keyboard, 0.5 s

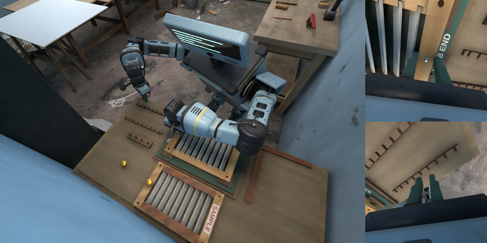R -259 696 628, 0 100 0, -63 0 78, 16. L -72 743 421, -2 100 1, -88 -3 47, 34. Base. Camera 1675, -5 83 55, 100 6 0

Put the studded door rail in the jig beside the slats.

L> a1 f6 w1 l1 x33
